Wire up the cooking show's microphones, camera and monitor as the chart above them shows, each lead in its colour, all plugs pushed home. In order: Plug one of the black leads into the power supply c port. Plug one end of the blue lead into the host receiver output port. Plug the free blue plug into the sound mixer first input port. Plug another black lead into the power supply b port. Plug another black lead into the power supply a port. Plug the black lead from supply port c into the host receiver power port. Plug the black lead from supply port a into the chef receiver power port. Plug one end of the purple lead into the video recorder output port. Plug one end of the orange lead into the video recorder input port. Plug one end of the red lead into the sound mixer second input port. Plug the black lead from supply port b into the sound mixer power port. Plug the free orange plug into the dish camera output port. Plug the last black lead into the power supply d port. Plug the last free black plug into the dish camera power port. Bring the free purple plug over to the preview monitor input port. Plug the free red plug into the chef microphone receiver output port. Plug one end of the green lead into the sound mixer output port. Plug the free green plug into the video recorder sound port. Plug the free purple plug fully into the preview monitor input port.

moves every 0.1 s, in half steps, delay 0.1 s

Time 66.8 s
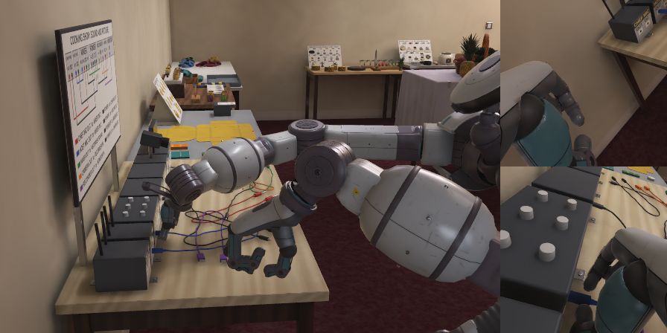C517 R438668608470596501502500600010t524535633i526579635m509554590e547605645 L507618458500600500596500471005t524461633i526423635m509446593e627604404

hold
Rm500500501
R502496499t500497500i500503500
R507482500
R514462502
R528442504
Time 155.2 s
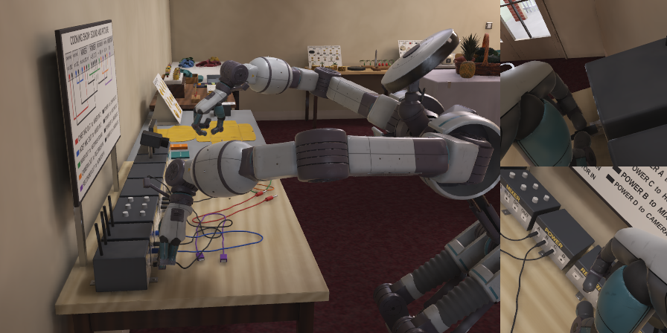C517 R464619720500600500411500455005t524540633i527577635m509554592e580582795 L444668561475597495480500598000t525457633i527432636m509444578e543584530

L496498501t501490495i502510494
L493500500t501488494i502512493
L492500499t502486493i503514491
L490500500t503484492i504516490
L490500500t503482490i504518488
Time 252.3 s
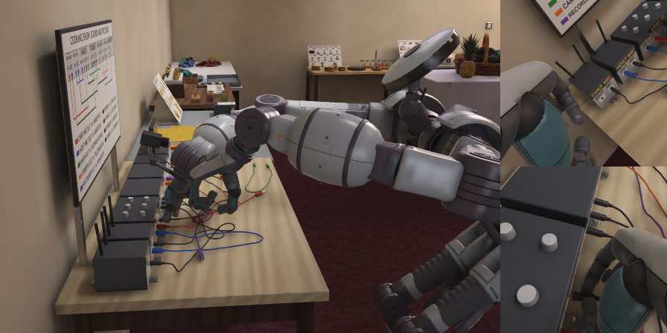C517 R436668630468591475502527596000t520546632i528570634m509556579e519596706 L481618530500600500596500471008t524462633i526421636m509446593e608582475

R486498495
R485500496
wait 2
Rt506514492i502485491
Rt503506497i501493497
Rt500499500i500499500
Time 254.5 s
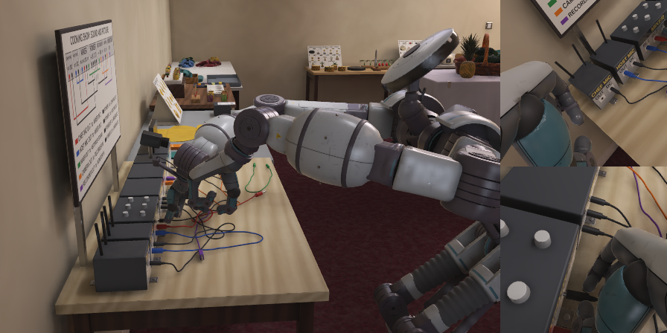C517 R438669631468591475502527596004t523540633i527576635m508554592e519596708 L481619530500600500596500471008t524462633i526421636m509446593e608582475

R504502499
hold
hold
Rt500501500
Rt500504501i500496501
Rt500505501
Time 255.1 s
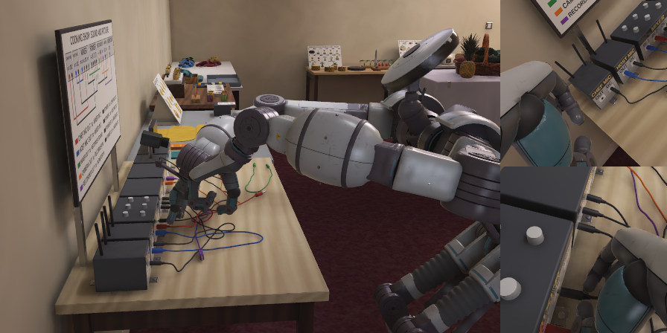C517 R440669631469592475502527596004t524540633i527576635m508554593e519596709 L481619530500600500596500471008t524462633i526421636m509446593e608582475

Rt500504500i501495500
Rt500504500i501494500
Rt500499500i501495500
Rt500501499i500498499
Rt502509494i502492494m500500497
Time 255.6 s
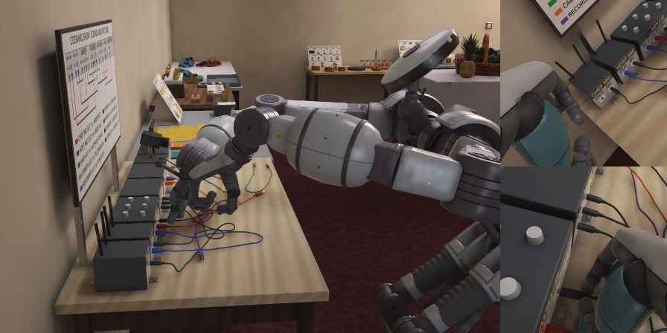C517 R440669631469592475502527596000t524545634i527569636m508554593e519596709 L481619530500600500596500471008t524462633i526421636m509446593e608582475

Rt503517490i503486490m500499496
R500500500t503520489i504482488
Rt503518491i503483490m500500496
R498500501t503515493i503485492m500500496
R497500500t502511496i502489495m500500496
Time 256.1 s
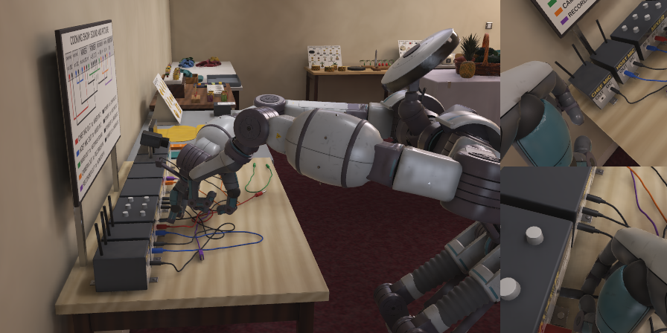C517 R440669631469592475502527596000t524548631i528568634m508554588e519596709 L481619530500600500596500471008t524462633i526421636m509446593e608582475

R494500499t502508497i501491496m500500496
R492500499t502510496i502489495m500500496
R492500499t503513494i503487493m500500496
R490500500t503515492i503485491m500500496
R489500498t504516491i502482489m500501497
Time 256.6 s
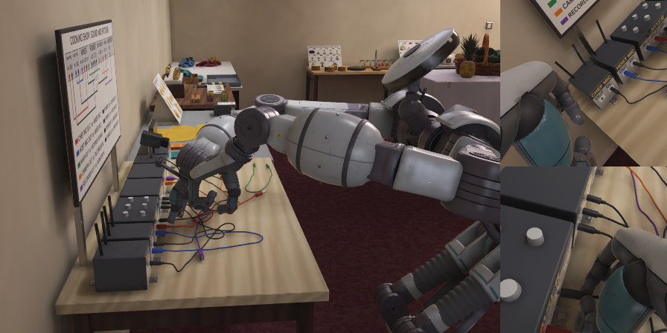C517 R440669631469592475502527596000t523548632i530569635m508554582e519596709 L481618531500600500596500471008t524462633i526421636m509446593e608582475

R485498493t504517490i499481488
Rt505517491m500502499
Ri504481489
hold
hold
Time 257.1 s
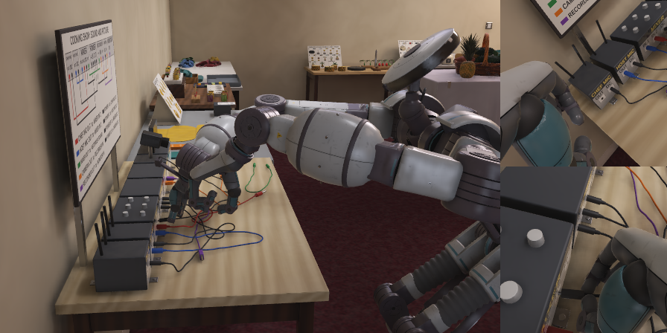C517 R439669631468591475502527596000t521550631i527569635m508556578e519596709 L481618531500600500596500471008t524462633i526421636m509446593e608582475

R494500495
R498500494
R497502492
R494502492
R491500491
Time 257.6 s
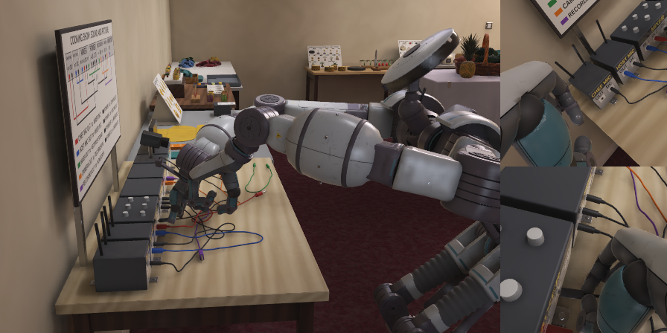C517 R439669630468591475502527596000t522549631i527569635m508556578e519596709 L481618531500600500596500471008t524462633i526421636m509446593e608582475

R490498493
R490500493
R488500494
hold
hold
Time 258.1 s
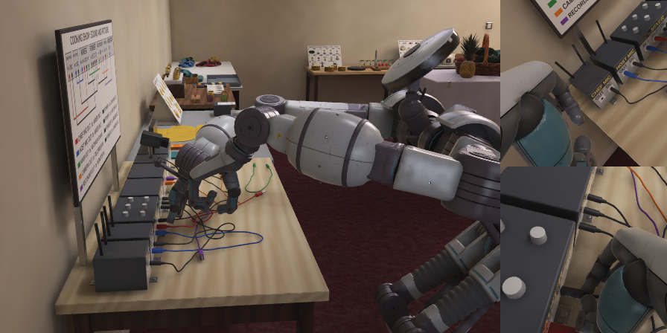C517 R439669630468591475502527596000t522549631i527569635m508556578e519597708 L481618531500600500596500471008t524462633i526421636m509446593e608582475

R492500496
hold
hold
hold
R499500496
R505500496t504511494i503487492m500499503
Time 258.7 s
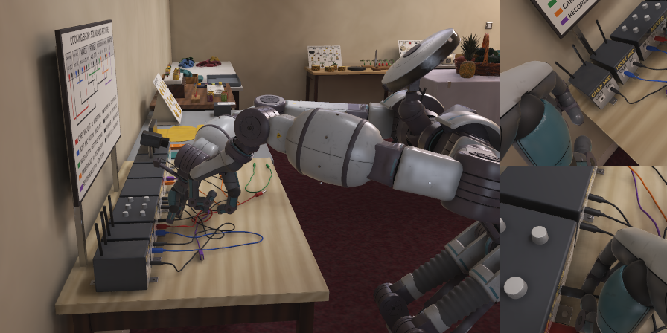C517 R439669630468591475503527596000t522549631i527569635m508556578e519597707 L481618531500600500596500471008t524462633i526421636m509446593e608582475

Rt502500499i500498497m500498509
Rt501493502i499506500m500499508
Rt500491502i497507500m500499510
Rt500492502i498507501m500500507
Rt500496501i499503501
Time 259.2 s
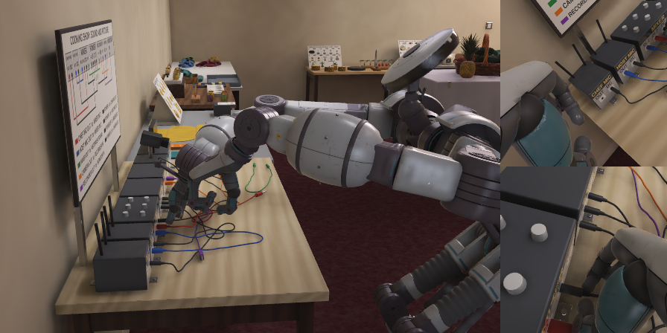C517 R439669629469591475502527596002t524542633i527575635m508554590e519597708 L481619530500600500596500471008t524462633i526421636m509446593e608582475

R502496503t500499500 L500502503t500502500i500498500
R507482507t500501500i500499500 L497508520502498499500t500506500i499495500
R514464512 L496518542504496499500t500507501i499493500
R527446517 L495526568506494498500t500505500
R539436523499498498500 L493534586508492497500e468494514
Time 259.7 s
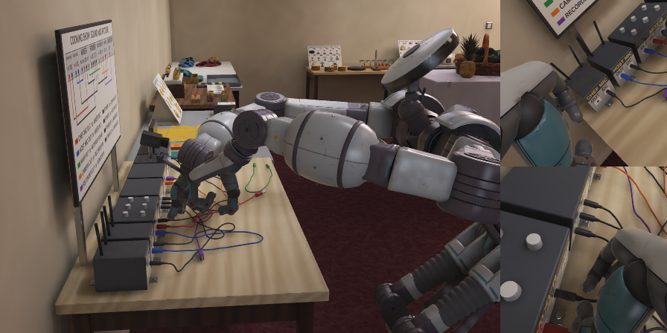C517 R441664631468591475502527596004t524541634i526576636m508554593e520594710 L480621536501600502596500472016t524468634i525416636m509446593e606582476

R540430535500486497500 L490538599509490499500e463488517
R531436549504474495500 L492538602509490499500
R518446556505466494500 L492538605510490497500
R511458556505462494500 L491538603512490499500
R507466554506462495500 L490538601512490499500e450496526
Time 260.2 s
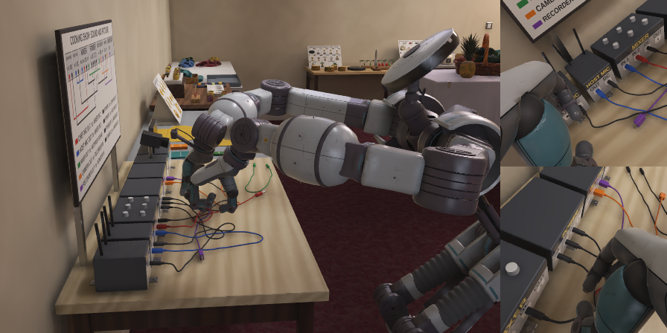C517 R450648642476593472484525595004t524541634i526576636m508554593e524585725 L478631562503599510598499481018t524469633i525414636m509446593e596581480

R507470554506462495500 L491538603512490499500e446492532
R508472556506462495500 L492536605510490500500e443498534
R507476557506460495500 L492538605510490500500e440506536
R506476555508460497500 L491536603510492500500e437502543
R507480554508462497500 L491538603512492499500e439502545
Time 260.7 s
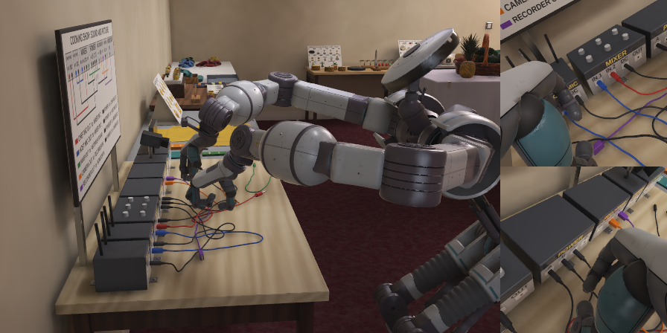C517 R452641656490595471452521585004t524541634i526576636m508554593e531580743 L476640589502598520599500490018t524469633i525414636m509446593e581581489

R510484555508462497500 L492540602512490499500
R508480556507462500500 L492540602510490500500
R508482556507462500500 L494546601510490500500e439520549
R507482554507462500500 L492550597510490500500e440524553
R509484553507462500500 L492550587508492501500e446530549
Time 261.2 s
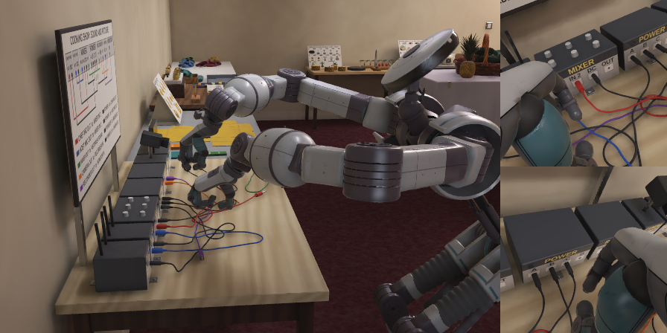C517 R455637670500597477426516566004t524541634i526576636m508554593e541579758 L474651616501596529600499498018t524469633i525414636m509446593e565584501

R509482553506462501500 L494546574508494501500e454530546
R510482555506460501500 L497538554507494503500e467524534
R510480555507460503500 L498524538504496502500
R510482555507462503500 L500512520
R510482552507462503500
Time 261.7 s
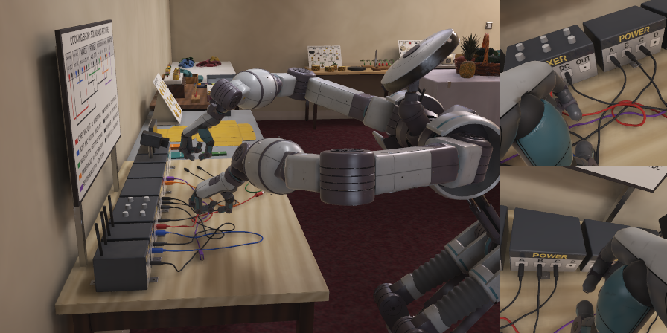C517 R458632684506599485408511537004t524541634i526576636m508554593e551580772 L473660631499594534600500503018t524469633i525414636m509446593e554590512

R512482553507462503500e543504543
R510482555505462504500e546504543
R510482555505462504500
R511482556505462504500
R511482556505462504500
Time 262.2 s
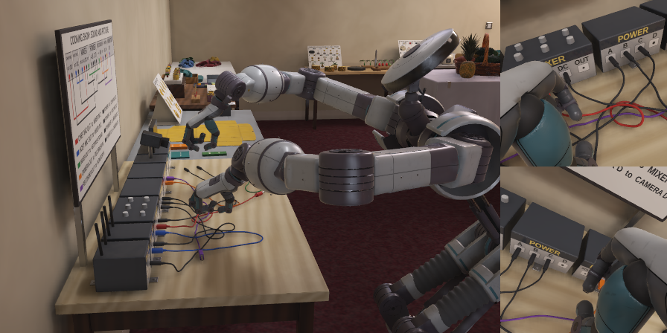C517 R460627698506600493400507503004t524541634i526576636m508554593e563581783 L473660632499594534600500503018t524469633i525414636m509446593e554590512

R510480555504462505500
R510480555504460505500
R513480555505462506500
R510480552504466505500
R510482545504470505500
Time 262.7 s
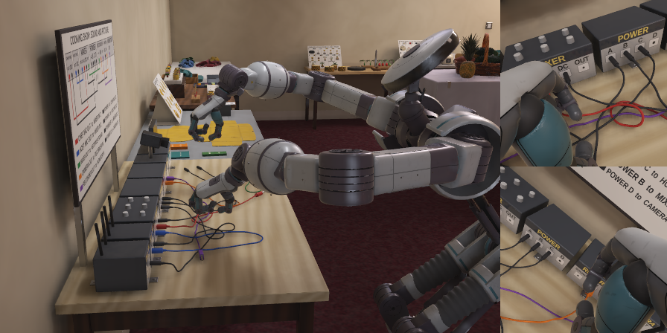C517 R463622713502600499405502470004t524541634i526576636m508554593e574585792 L473661632499594534600500503018t524469633i525414636m509446593e554590512

R506486533502476503500
R505490524501482502500e517500510
Re508496504
hold
R500500500500500500500
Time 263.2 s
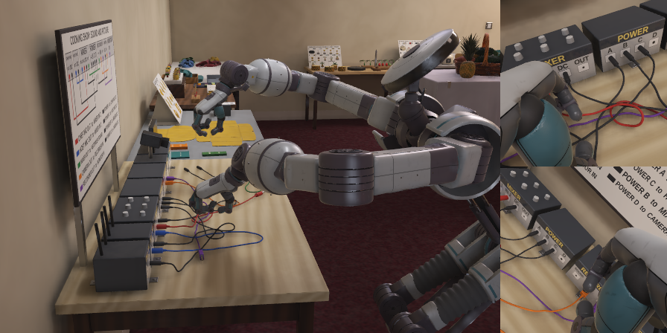C517 R464619720500600500411500455004t524541634i526576636m508554593e579586795 L473660632499594534600500503018t524469633i525414636m509446593e554590512

hold
hold
B500499500
B499496500
B499493500
B499490500
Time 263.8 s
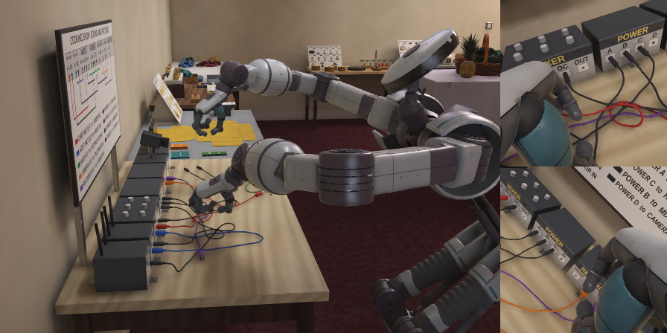C517 R464619720500600501411500455004t524541634i526576636m508554593e579586796 L473661632499594534600500503018t524469633i525414636m509446593e554590513

B499487500
B498484500
B498481500
B498478500
B498476500
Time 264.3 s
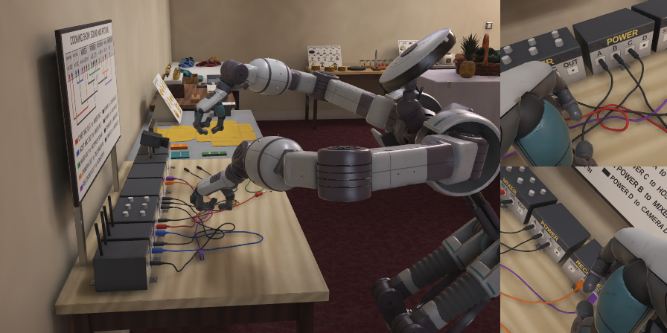C517 R465619727500600501411500455004t524541634i526576636m508554593e579586803 L473661639499594534600500503018t524469633i525414636m509446593e554590520

B497474500
B497472500
B497469500
B497467500
B496465499
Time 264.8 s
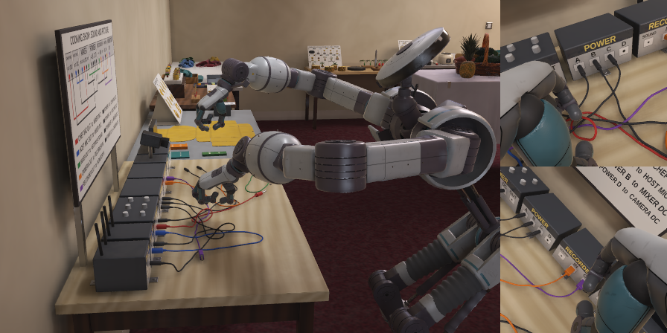C517 R465619741500600501411500455004t524541634i526576636m508554593e579586817 L473660653499594534600500503018t524469633i525414636m509446593e554590534

B496464499
R500500500 B496462500
B496461500
B496460500
B496459500
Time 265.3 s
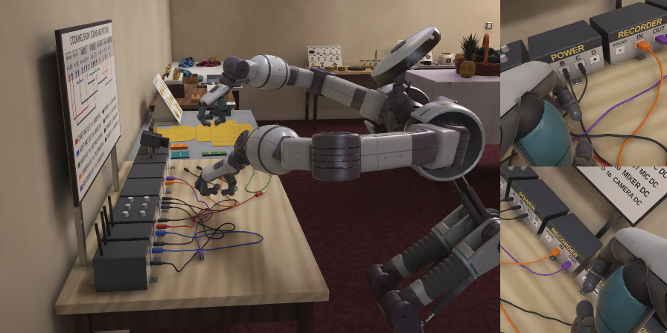C517 R465619760500600500411500455004t524541634i526576636m508554593e580586836 L474660673499594534600500503018t524469633i525414636m509446593e554590553

B495459500
B495458500
B495458500
B496458500
B496459499
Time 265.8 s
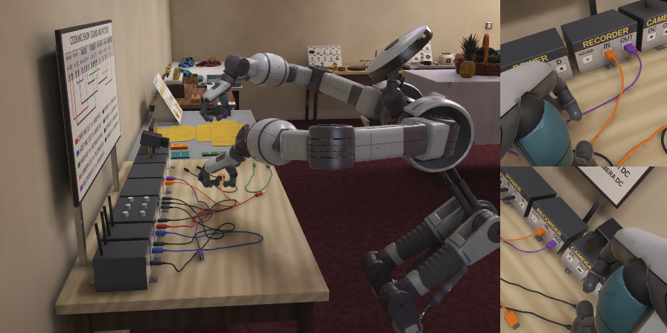C517 R466619782500600500411500455004t524541634i526576636m508554593e580586858 L474660694499594534600500503018t524469633i525414636m509446593e555590575

B496459499
B496460500
B496460500
B496462500
B496463500
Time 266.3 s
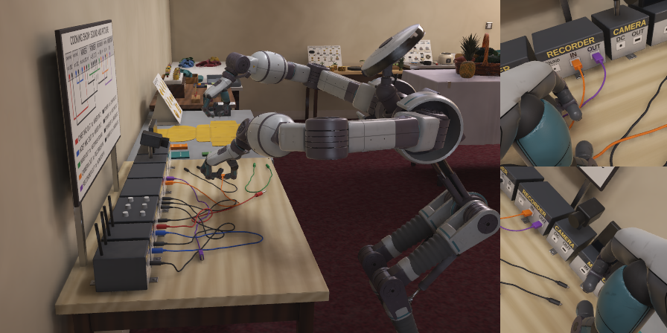C517 R466619804500600500411500455004t524541634i526576636m508554593e581586879 L474660716499594534600500503018t524469633i525414636m509446593e555590596

B496465500
B496466500
B497468500
B497470500
B497473499
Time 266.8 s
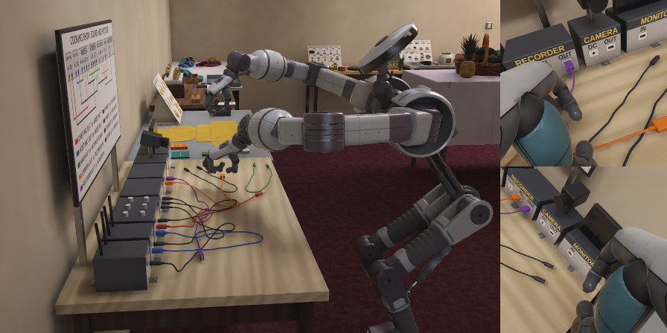C517 R466619822500600500411500455004t524541634i526576636m508554593e581586897 L475660734499594534600500503018t524469633i525414636m509446593e555590615

B497475499
B498478500
B498480501
B498483500
B498486500
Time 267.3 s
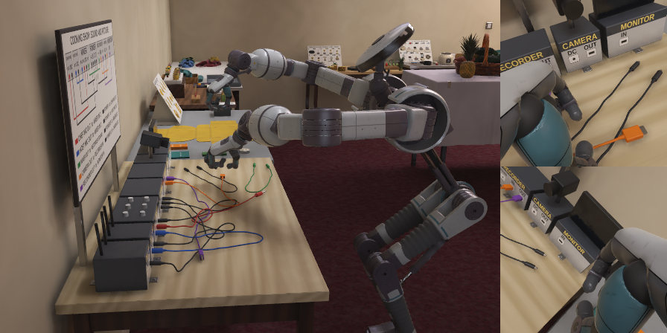C517 R467619835500600500411500455004t524541634i526576636m508554593e582586910 L475660747499594534600500503018t524469633i525414636m509446593e555590627

B499489500
B499491500
B500494500
hold
hold
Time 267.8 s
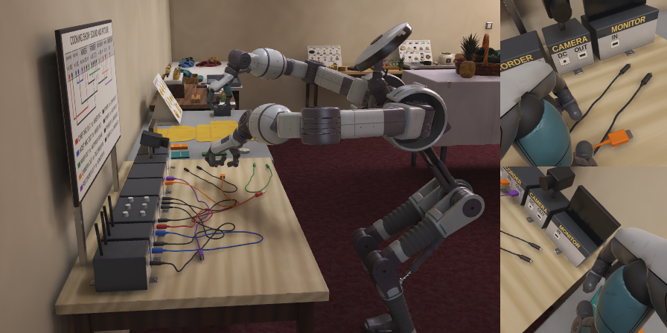C517 R467619840500600500411500455004t524541634i526576636m508554593e582586916 L475661752499594534600500503018t524469633i525414636m509446593e555590633

hold
hold
hold
hold
L506508508494500495500
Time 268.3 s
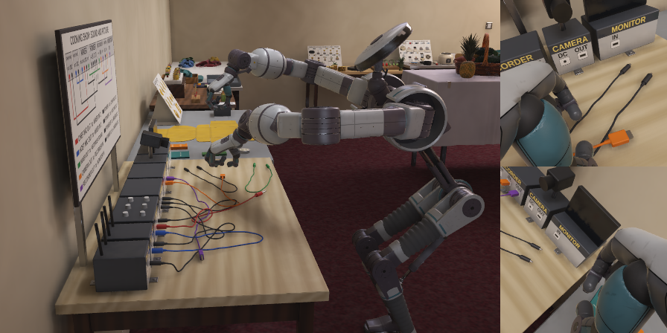C517 R467619840500600500411500455004t524541634i526576636m508554593e582586916 L475660752499594534600500503018t524469633i525414636m509446593e555590633

L511514515487502489500
L516520525482504486500
L518524529478504484500
L520526528478504484500
L515528521482504486500e470486551
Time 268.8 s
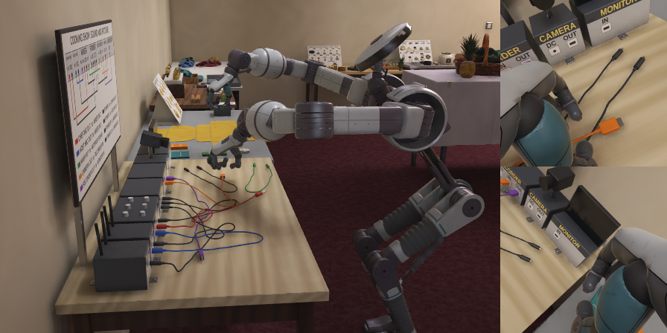C517 R467619840500600501411500455004t524541634i526576636m508554593e582586916 L478665756508597523600491501018t524469633i525414636m509446593e550587641

L509530513489502491500e482494530
L505530506e489506518
L500522503
L501522504
L499510516
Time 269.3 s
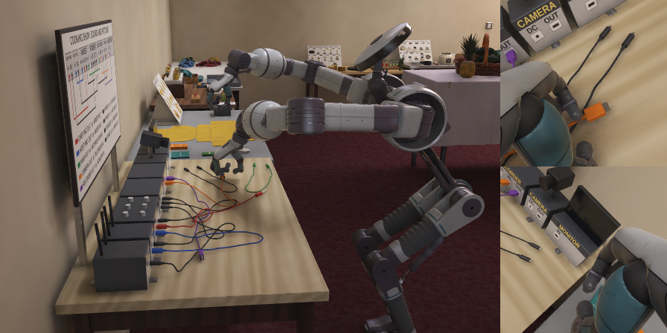C517 R467620840500600501411500455004t524541634i526576636m508554593e581587916 L481672759515598514599484501018t524469633i525414636m509446593e546587648

L500504527
L500500534
L500498534
L499486523e493486517
L497470507501500502500
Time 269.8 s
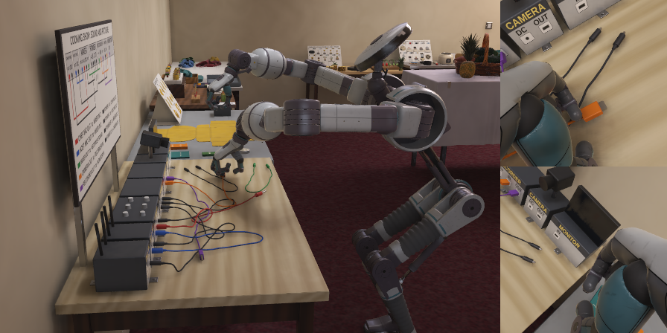C517 R467619840500600500411500455004t524541634i526576636m508554593e582587916 L481673765515598514599484501018t524469633i525414635m509446593e543588653

L489458485510498507500
L482458471518498514500
L475464462522498516500
L474470464523498518500e537514436
L480480472519498513500
